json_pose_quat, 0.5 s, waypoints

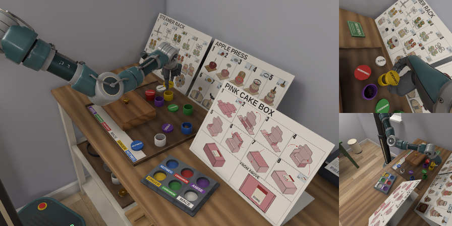R 652 -356 101, 0 0 -100, 94 34 0, 42, tips 15 15 124, 24 71 126, 6 72 125, -10 43 56, -22 42 51. Base. Camera -353 -976 812, 68 42 -60, 53 -85 1
{"arm": {"position": [0.652, -0.356, 0.101], "rotation": [0.002, 0.575, 0.818, 0.000], "gripper": 0.042, "thumb": [0.015, 0.015, 0.124], "index": [0.024, 0.071, 0.126], "middle": [0.006, 0.072, 0.125], "ring": [-0.010, 0.043, 0.056], "little": [-0.022, 0.042, 0.051]}, "base": [0.000, 0.000, 0.000]}

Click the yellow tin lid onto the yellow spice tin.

{"arm": {"position": [0.657, -0.353, 0.053], "gripper": 0.026, "thumb": [0.019, 0.050, 0.115], "index": [0.021, 0.052, 0.120], "middle": [0.005, 0.056, 0.120], "little": [-0.021, 0.042, 0.051]}}
